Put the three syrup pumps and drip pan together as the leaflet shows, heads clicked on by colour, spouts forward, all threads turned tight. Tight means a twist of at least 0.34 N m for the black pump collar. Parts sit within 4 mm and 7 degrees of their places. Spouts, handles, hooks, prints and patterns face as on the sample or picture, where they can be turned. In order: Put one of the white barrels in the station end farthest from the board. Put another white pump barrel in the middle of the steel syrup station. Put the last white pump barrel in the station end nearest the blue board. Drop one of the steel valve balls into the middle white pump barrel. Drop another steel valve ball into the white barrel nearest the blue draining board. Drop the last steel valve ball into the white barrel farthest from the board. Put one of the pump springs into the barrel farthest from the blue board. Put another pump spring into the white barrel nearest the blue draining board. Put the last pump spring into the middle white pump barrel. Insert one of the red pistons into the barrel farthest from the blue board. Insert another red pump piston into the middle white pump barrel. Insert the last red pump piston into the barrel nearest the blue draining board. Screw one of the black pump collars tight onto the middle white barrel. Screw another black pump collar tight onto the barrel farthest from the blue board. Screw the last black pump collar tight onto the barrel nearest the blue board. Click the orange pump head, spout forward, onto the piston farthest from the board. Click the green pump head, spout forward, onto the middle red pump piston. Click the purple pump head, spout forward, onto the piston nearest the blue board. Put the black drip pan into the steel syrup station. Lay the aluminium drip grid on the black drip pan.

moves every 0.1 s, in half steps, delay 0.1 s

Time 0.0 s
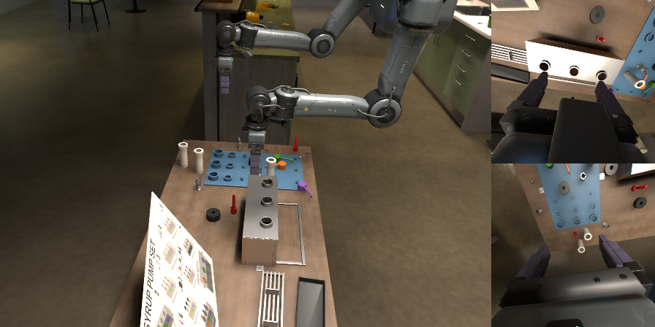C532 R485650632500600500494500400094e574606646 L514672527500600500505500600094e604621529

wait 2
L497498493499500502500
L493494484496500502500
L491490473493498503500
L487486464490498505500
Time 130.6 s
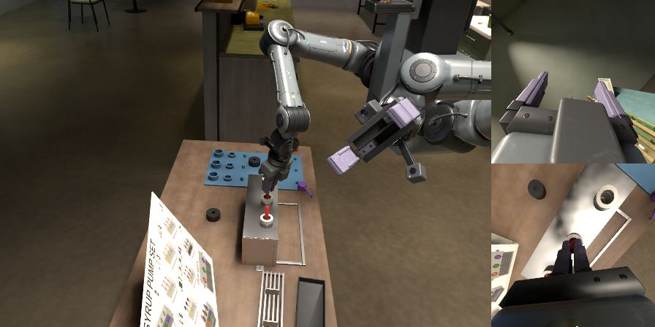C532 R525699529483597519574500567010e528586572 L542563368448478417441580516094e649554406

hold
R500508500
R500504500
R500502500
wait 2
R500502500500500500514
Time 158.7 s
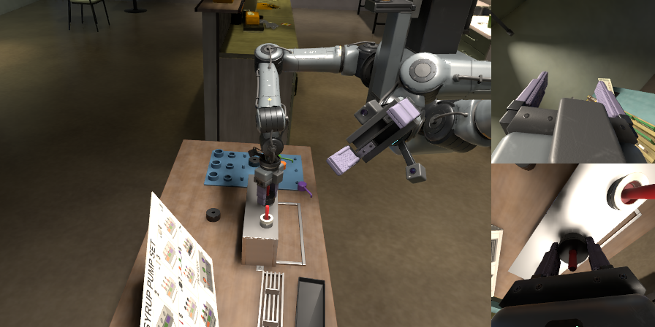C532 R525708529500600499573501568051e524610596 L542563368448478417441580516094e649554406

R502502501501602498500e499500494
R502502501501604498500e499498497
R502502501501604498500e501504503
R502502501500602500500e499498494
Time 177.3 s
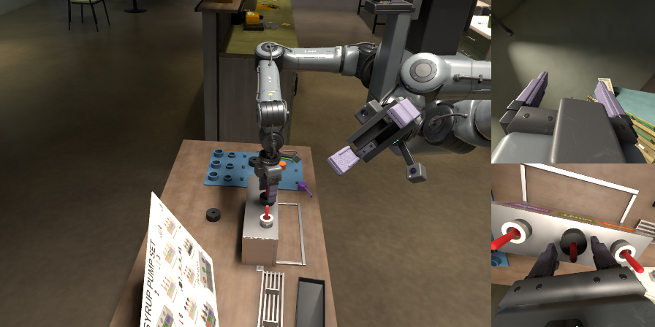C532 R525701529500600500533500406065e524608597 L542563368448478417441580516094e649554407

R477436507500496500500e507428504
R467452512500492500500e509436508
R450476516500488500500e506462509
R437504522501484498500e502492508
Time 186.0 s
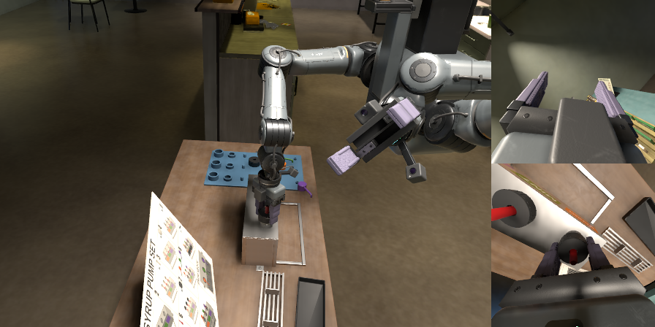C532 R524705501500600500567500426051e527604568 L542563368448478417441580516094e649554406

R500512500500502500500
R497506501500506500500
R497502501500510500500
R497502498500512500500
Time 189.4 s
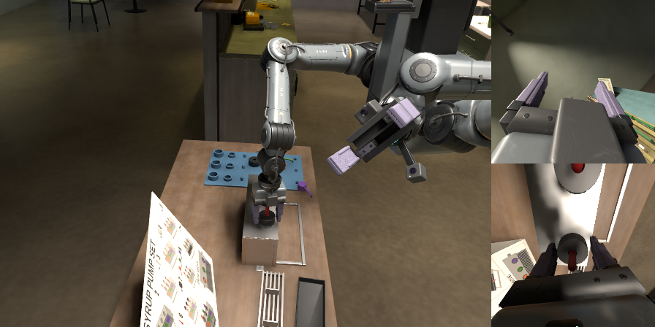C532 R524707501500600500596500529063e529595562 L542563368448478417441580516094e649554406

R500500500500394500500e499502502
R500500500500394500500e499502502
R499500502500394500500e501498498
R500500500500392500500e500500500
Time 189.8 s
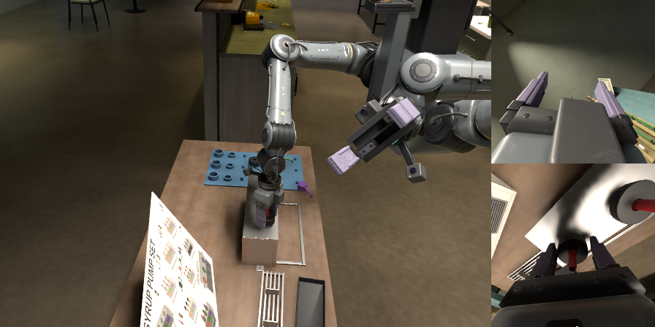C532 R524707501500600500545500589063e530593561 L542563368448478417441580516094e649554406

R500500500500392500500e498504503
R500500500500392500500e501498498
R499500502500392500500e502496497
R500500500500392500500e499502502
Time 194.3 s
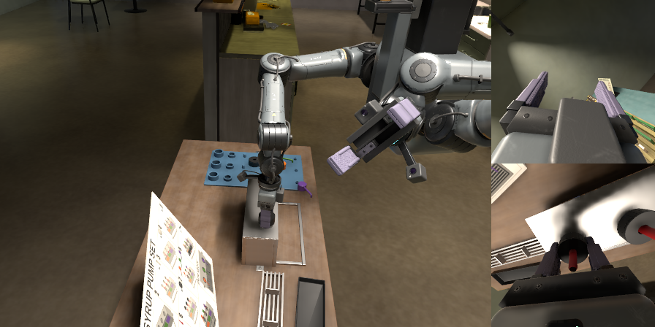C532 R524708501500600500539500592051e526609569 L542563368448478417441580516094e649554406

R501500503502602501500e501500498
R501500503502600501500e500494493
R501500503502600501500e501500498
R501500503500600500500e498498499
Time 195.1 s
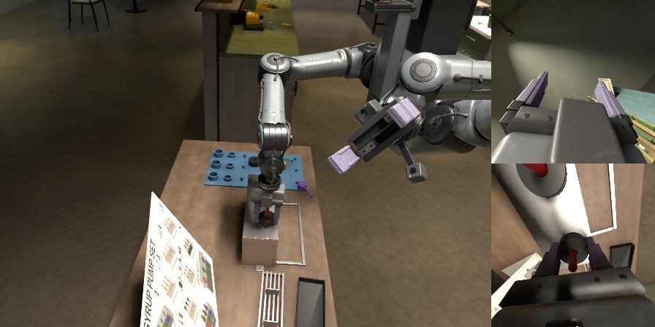C532 R524708501500600500596500473051e526610569 L542563368448478417441580516094e649554406

R501500503500600500500
R502500501501600498500
R502500501500578500500e500516504
R502500501500538500500
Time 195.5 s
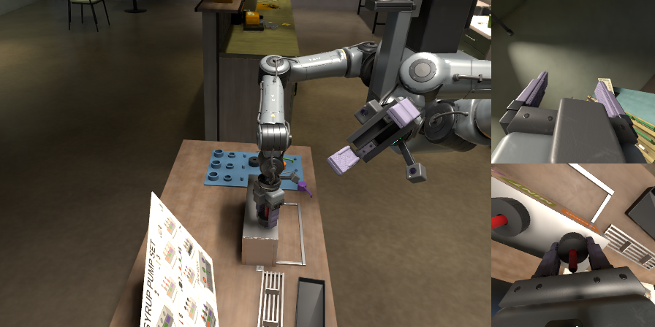C532 R524708501500600500550500414051e526612569 L542563368448478417441580516094e649553406

hold
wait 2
R502500501500498500512
hold
hold
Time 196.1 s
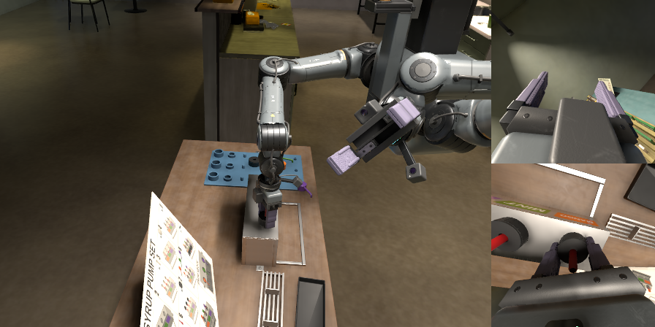C532 R524708501500600500535500406051e526613570 L542563368448478417441580516094e649554406

hold
R498500499500500500500
hold
R500500500500476500500
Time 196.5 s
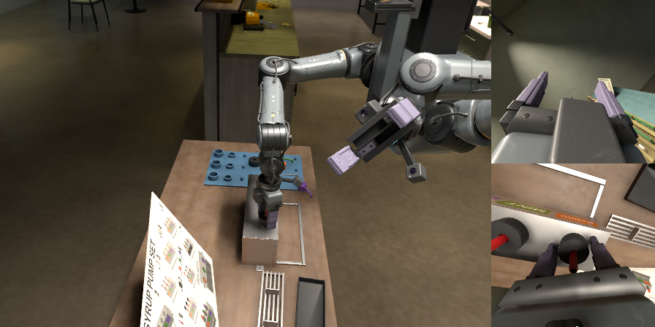C532 R524708501500600500535500407063e526613569 L542563368448478417441580516094e649554406

R500500500500432500500
R500500500500402500500
R500500500500394500500e500466488
R503500499500394500500
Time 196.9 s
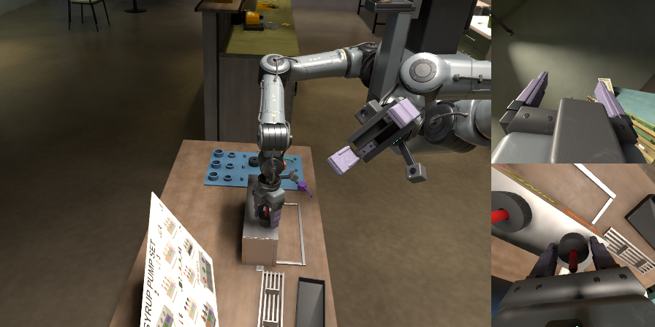C532 R524708501500600500572500431063e526610569 L542563368448478417441580516094e649554406

R503500499500392500500
R500500500501392498500
R499498502500392500500e507462485
R500500500500392500500
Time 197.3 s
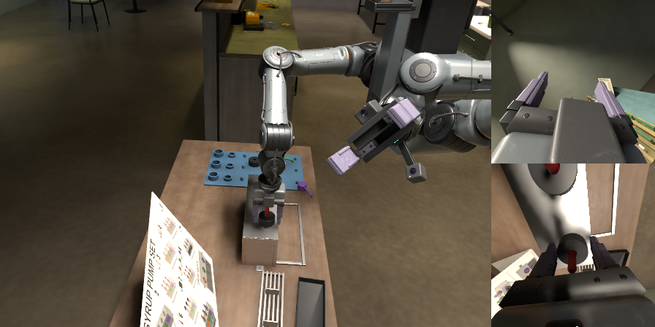C532 R524708501500600500599500515063e528601565 L542563368448478417441580516094e649554406

R500500500500394500500
R500500500500394500500e511464481
R500498500500392500500e508476486
R499498502500392500500e502494497
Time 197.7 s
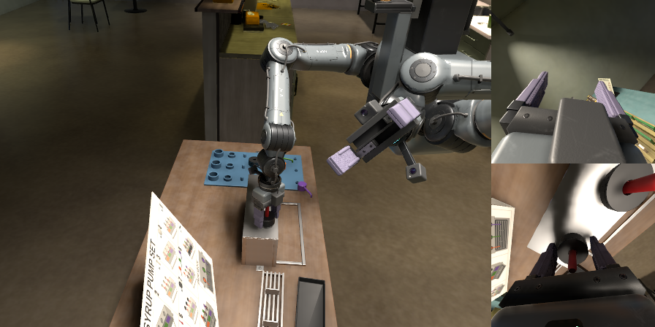C532 R524708501500600500565500576063e529595562 L542563368448478417441580516094e649554406

R499500502500394500500e501496498
R500502500500394500500e501498498
R500500500500392500500e500500500
R500500500500392500500e500500500
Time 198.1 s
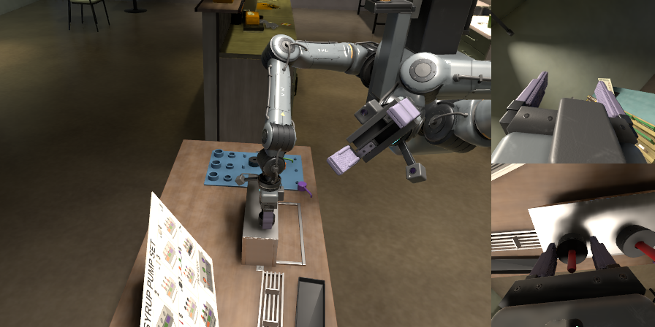C532 R524708502500600500478500598063e530594561 L542563368448478417441580516094e649554406

R498500499500394500500e499502502
R500500500500394500500e498506503
R500500500500392500500e501498498
R500500500500392500500e502496497
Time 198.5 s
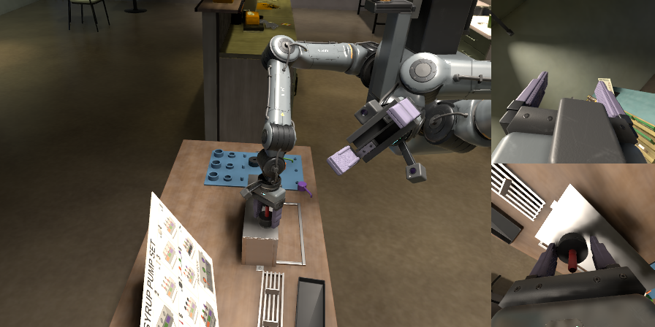C532 R524708501500600500420500559063e530594562 L542563368448478417441580516094e649554406

R498498499500392500500e499502502
R500500500500394500500e499502502
R500500500500394500500e501498498
R500500500501392498500e501498498
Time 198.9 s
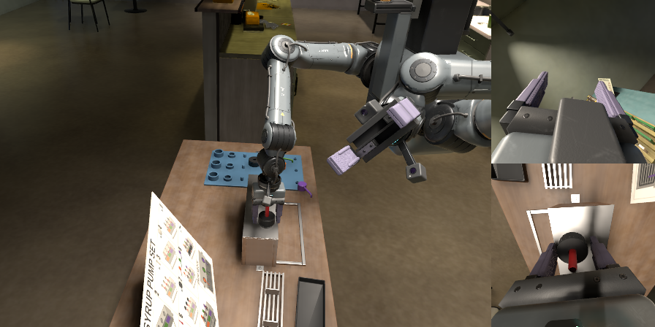C532 R524708501500600500402500482063e530594561 L542563368448478417441580516094e649554406

R500500500501392498500e500500500
R501500498500392500500e501498498
R501500498500392500500
R500500500500418500500
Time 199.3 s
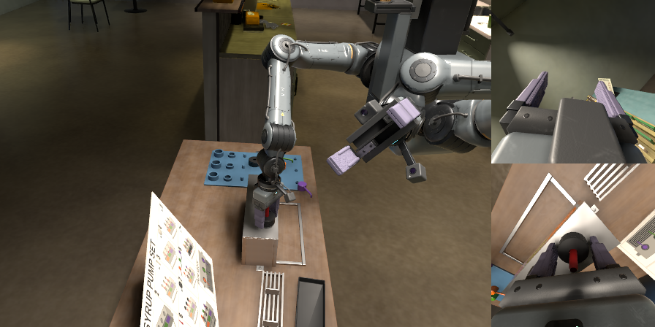C532 R524708501500600500446500416063e530593561 L542563368448478417441580516094e649554406

R500500500500460500500
hold
hold
R500500500500502500483
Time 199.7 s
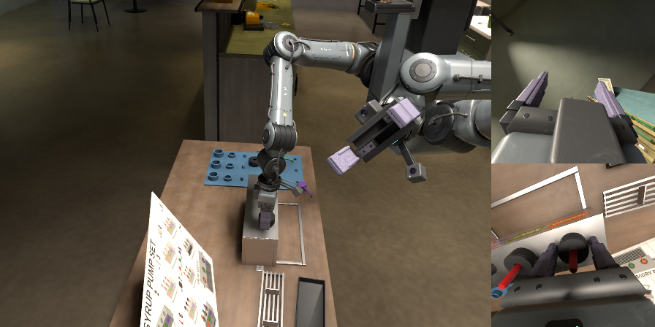C532 R524708501500600500481500402063e531590559 L542563368448478417441580516094e649554406

hold
hold
hold
hold
hold
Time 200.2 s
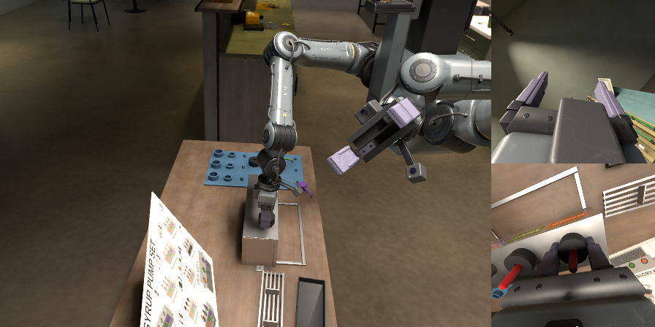C532 R524708501500600500481500402050e531591559 L542563368448478417441580516094e649554406

R499500502500506500500
R499500502500542500500
R499500502500582500500
R499500502500598500500
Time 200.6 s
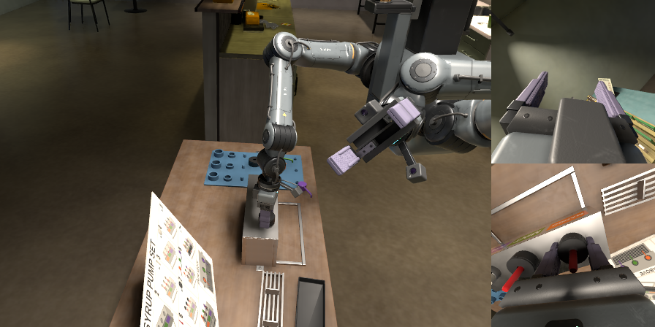C532 R524708501500600500468500405050e531592560 L542563368448478417441580516094e649554406

R499500502500600500500
R499500502500600500500
R499500502500600500500
R499500502500600500500
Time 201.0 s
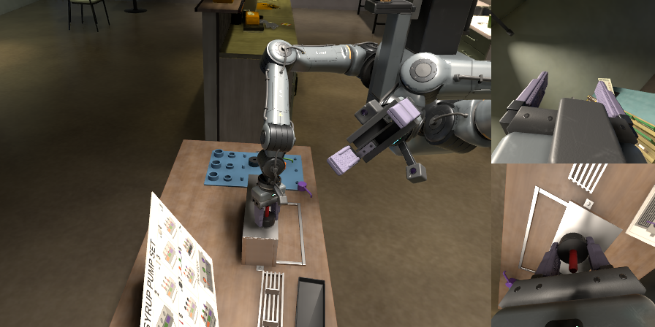C532 R524708501500600500408500461050e528601565 L542563368448478417441580516094e649554406

R499500502500602500500
R499500502500602500500
R499500502500600500500
R499500502500600500500
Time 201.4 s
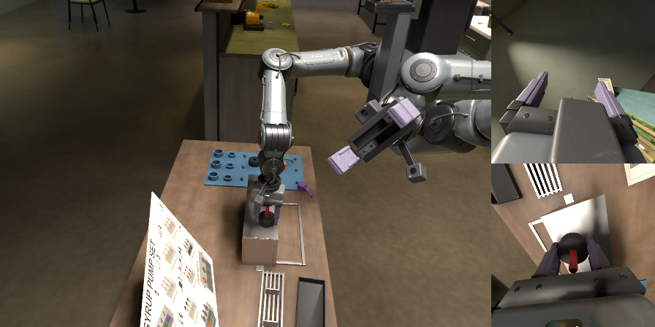C532 R524708501500600500404500528050e527606567 L542563368448478417441580516094e649554406

R501500503502600501500e501510503
R501500503502600501500e500500500 Le499502497
R501500503500600500500e498496499
R501500503502602501500e501500498
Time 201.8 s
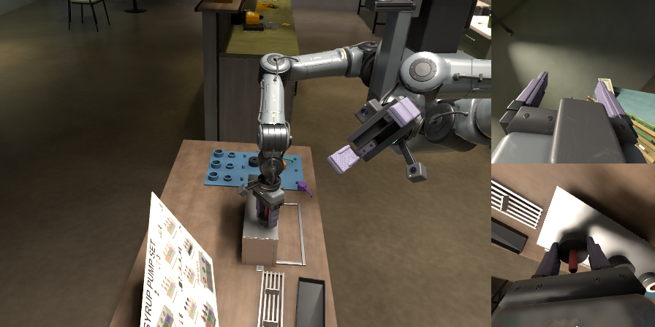C532 R524708501500600500450500586050e526610569 L542563368448478417441580516094e649553406

R501500503502600501500e501498498
R501500503500600500500e499500502
R501500503500602500500e498498499
R501500503502602501500e501500498
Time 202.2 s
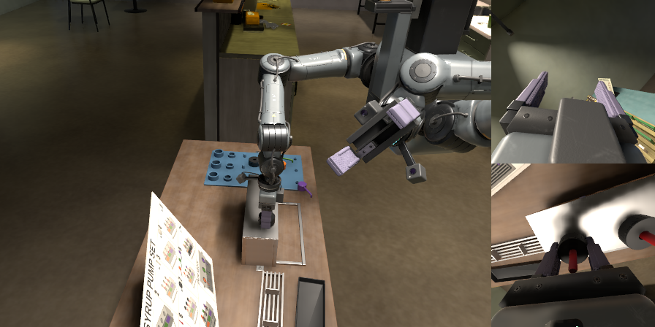C532 R524708501500600499524501597050e526610569 L542563368448478417442580516094e649554406

R501500503500600500500e499496497
R502500501500600500500e500500500
R502500501500600500500e499500497
R502500501500600500500e499500497
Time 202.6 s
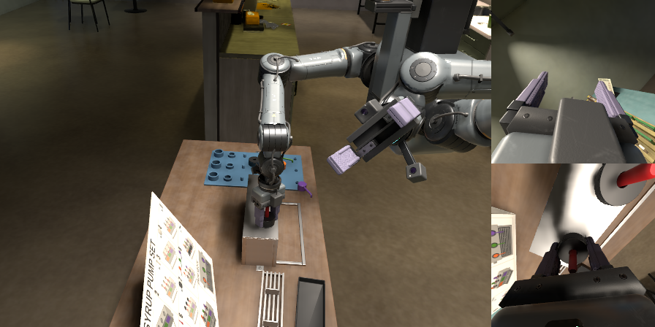C532 R524708501500600499589500545050e526610569 L542563368448478417441580516094e649554406

R502500501500602500500e499500497
R502500501500600500500e500502500
R502500501500600500500e499500497
R500500500500600500500e501494498
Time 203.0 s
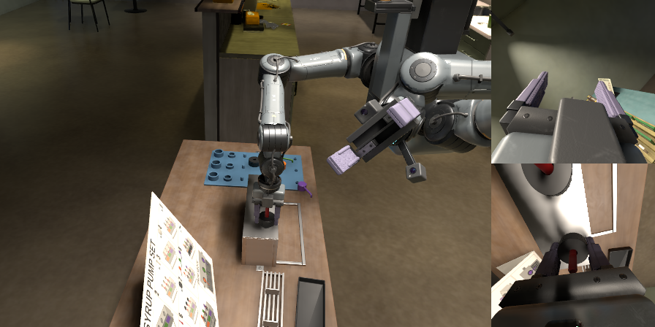C532 R524709501500600500598500479050e526610569 L542563368448478417441580516094e649554406

R500500500500600500500e499502497
R500500500500602500500
R500500500500594500500e500520507
R500500500500558500500
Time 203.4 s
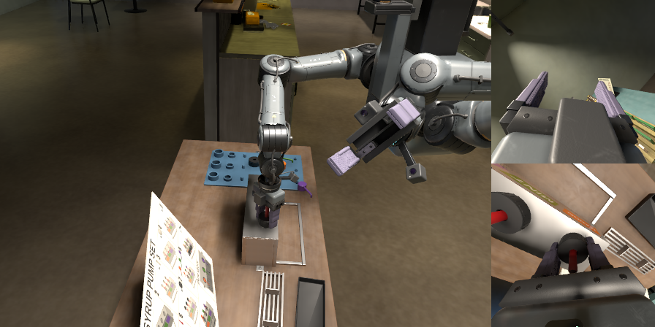C532 R524709501500600500556500417050e526612569 L542563368448478417442580516094e649554406

R500500500500520500500
hold
hold
R500500500500500500512
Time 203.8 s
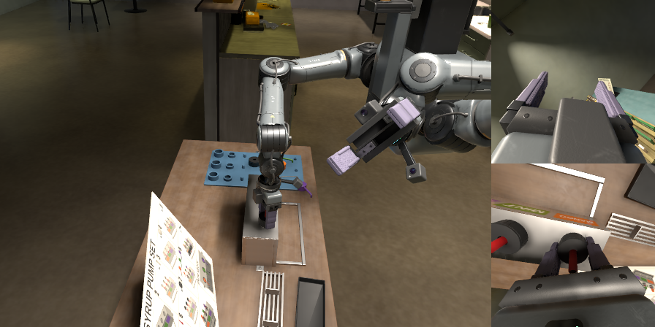C532 R524709501500600500533500405050e527613569 L542563368448478417441580516094e649554406

hold
hold
hold
hold
hold
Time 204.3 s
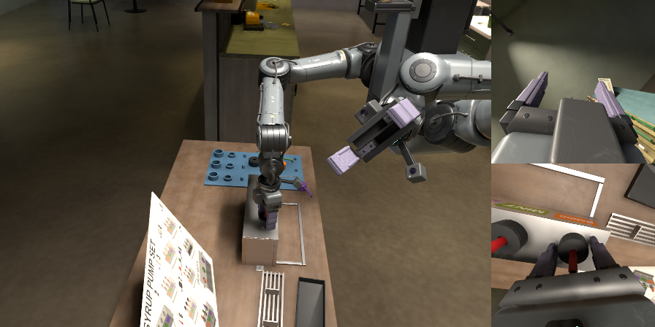C532 R524709501500600500533500405062e527613569 L542563368448478417441580516094e649554406

R500500500500492500500
R500500500500458500500
R500500500500420500500
R500500500500402500500
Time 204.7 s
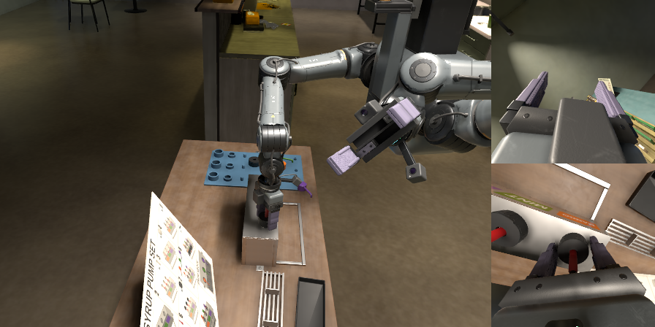C532 R524709501500600500553500415062e527612569 L542563368448478417441580516094e649554406

R502500501500400500500e500464488
R500500500500400500500
R500498500500400500500
R500500500500398500500
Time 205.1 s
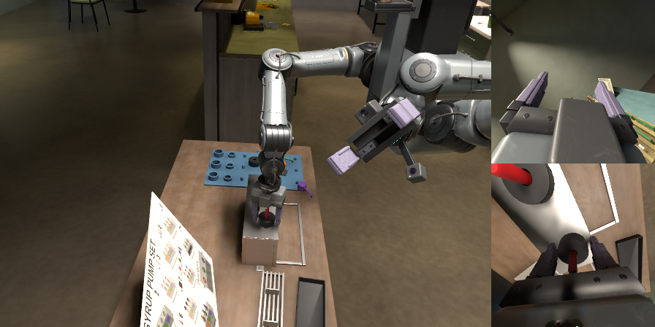C532 R524709501500600500599500485062e527604566 L542563368448478417441580516094e649554406

R500500500500400500500e507464485
R500500500500400500500
R501498503500400500500
R500500500500400500500
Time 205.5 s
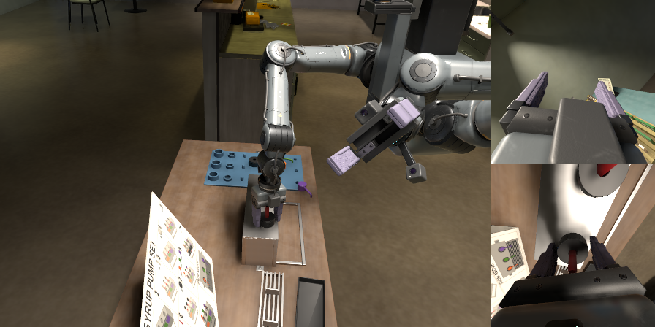C532 R524709501500600499582500557062e529597563 L542563368448478417442580516094e649554406

R500500500500400500500
R500500500500400500500e504486493
R499500502500400500500e499500502
R499500502500400500500e498504503
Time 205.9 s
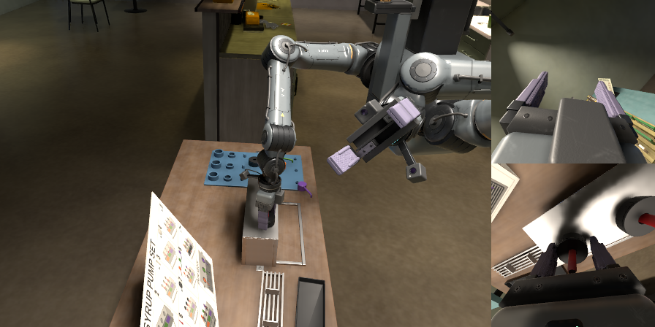C532 R524709501500600500528500596062e530594561 L542563368448478417441580516094e649554406

R500500500500398500500e500502500
R500500500500400500500e500500500
R500500500500400500500e500498500
R498500499500398500500e500498500
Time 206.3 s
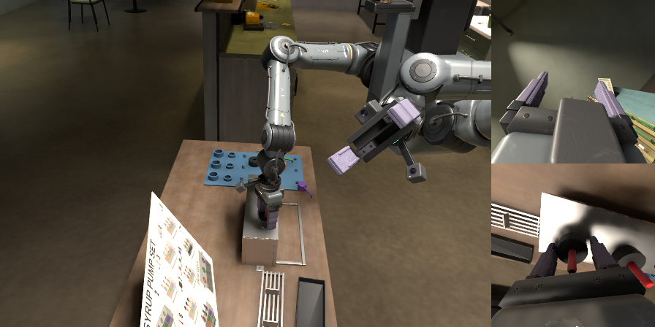C532 R524709502500600500446500584062e530594561 L542563368448478417441580516094e649554406

R500500500500400500500e500502500
R500500500500400500500e500502500
R500500500500398500500e500500500
R498500499500400500500e500500500
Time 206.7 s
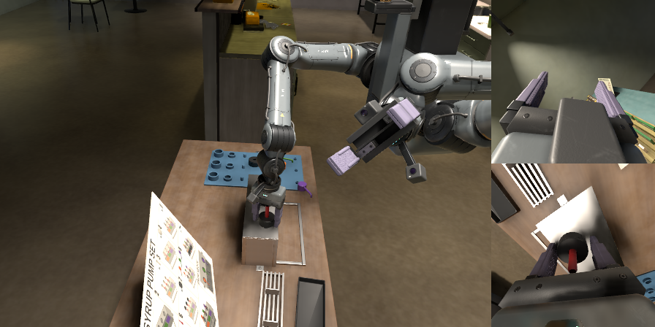C532 R524709502500600500403500522062e530594561 L542563368448478417441580516094e649554406

R498500499500400500500e499502502
R500500500500400500500e501496498
R500500500500400500500e501496498
R500500500500400500500e499502502
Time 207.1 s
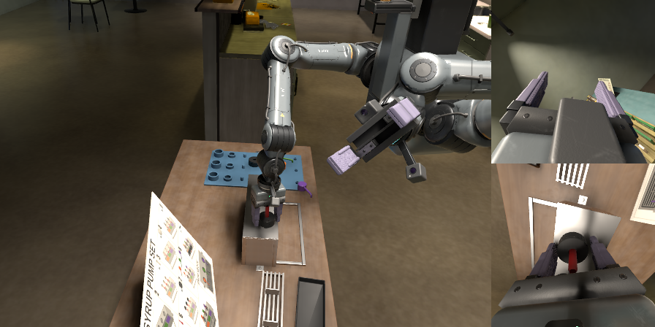C532 R524709501500600500414500449062e530594561 L542563368448478417441580516094e649554406

R500500500500400500500e501498498
R500500500500400500500
R501500498500406500500
R501500498500442500500
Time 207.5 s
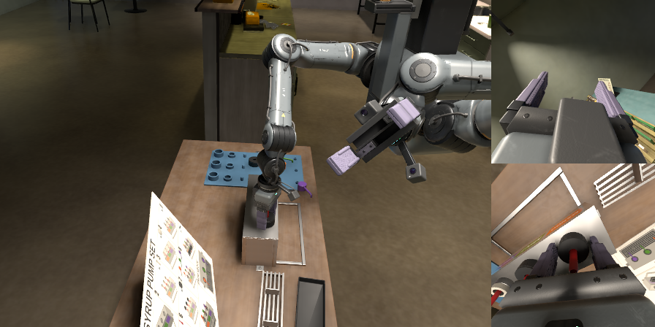C532 R523709501500600500464500407062e530593560 L542563368448478417441580516094e649554406

R500500500500480500500
hold
hold
R501500498500500500482
hold
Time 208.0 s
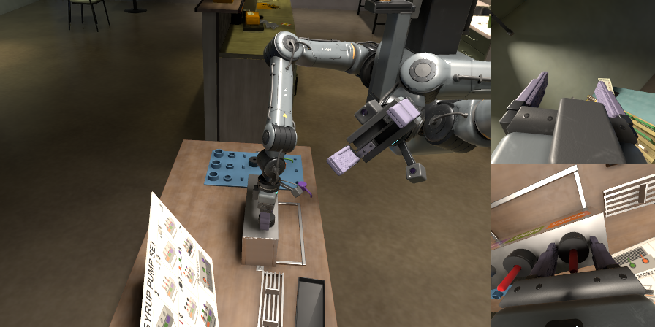C532 R524709501499600500480500402062e532590558 L542563368448478417441580516094e649554406

R500500500
hold
hold
hold
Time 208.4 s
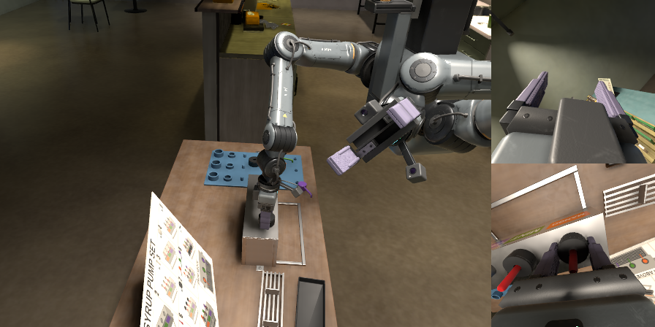C532 R524709501499600500481500402051e532590558 L542563368448478417441580516094e649554406

R500500500500508500500
R500500500500542500500
R500500500500580500500
R500500500500598500500
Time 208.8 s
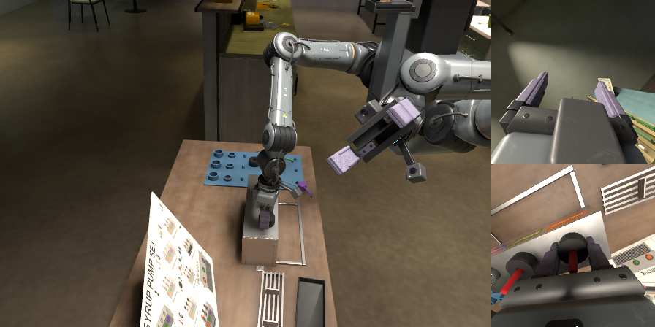C532 R524709501499600500459500409051e530593560 L542563368448478417441580516094e649554406

R500500500500600500500
R500500500500600500500
R499500502498600499500
R499500502500600500500
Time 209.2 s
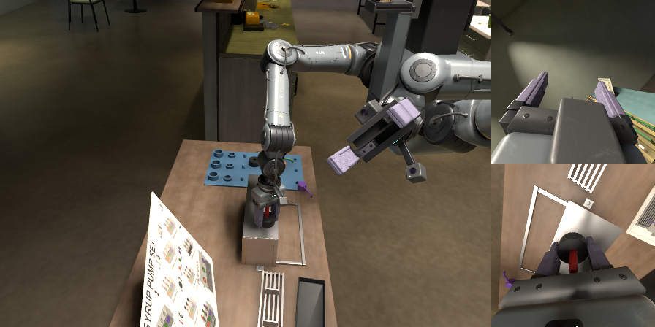C532 R524709501500600500407500462051e528601564 L542563368448478417441580516094e649554406

R499500502500602500500
R499500502500602500500
R499500502500600500500
R499500502500600500500
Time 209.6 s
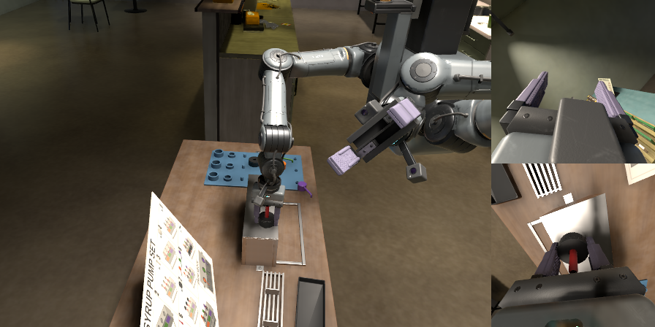C532 R524709501500600500404500528051e527606567 L542563368448478417441580516094e649554406

R499500502499600502500e498518511
R499500502499600502500e498506503
R499500502500600500500e500494500
R499500502500602500500e498500499
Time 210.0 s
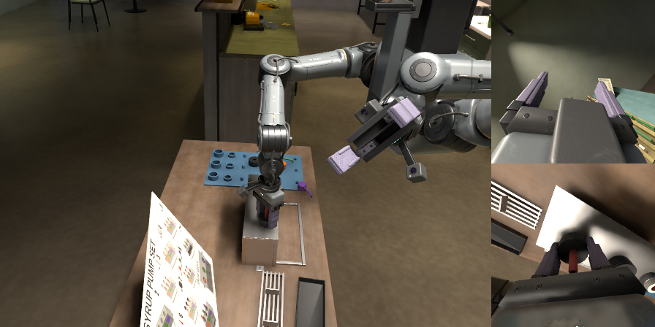C532 R524709501500600500459500591051e527610568 L542563368448478417442580516094e649554406

R499500502502602501500e501498498
R501500503502600501500e500504500
R501500503502600501500e501496498
R501500503502600501500e502498501
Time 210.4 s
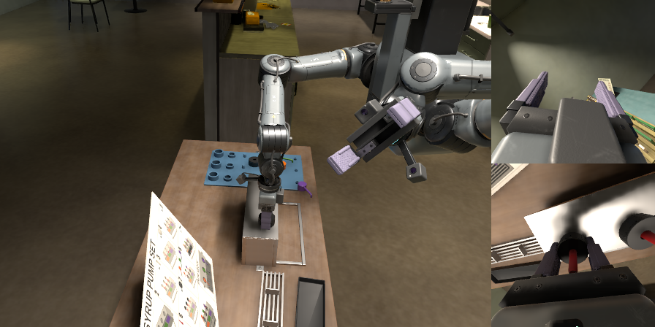C532 R524709501500600500525500597051e526611569 L542563368448478417441580516094e649554407

R501500503502602501500e501496498
R501498503502602501500e500502500
R501498503502600501500e500496496
R501500503500604500500e499498497
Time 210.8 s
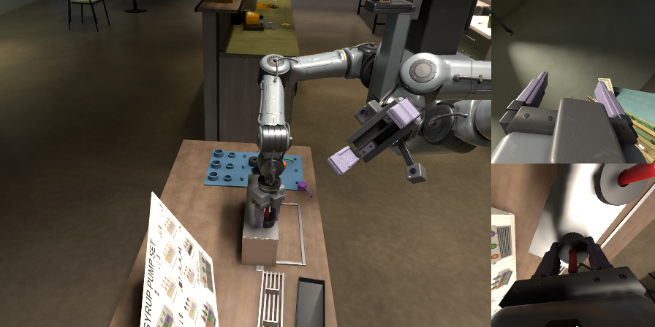C532 R524709501500600500585500553051e526611569 L542563368448478417442580516094e649554407

R502500501500606500500e500500500
R500500500500608500500e500500500
R501500498500608500500e501496498
R500500500500608500500
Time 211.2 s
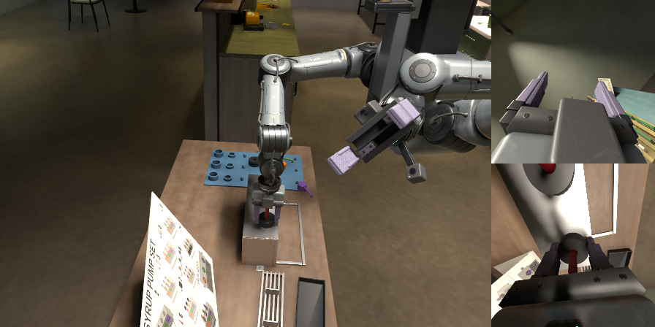C532 R524709501500600500598500482052e527610568 L542563368448478417441580516094e649553406

R499500497500608500500
R500500500500608500500e499528509
R500500500500602500500
R500500500500566500500
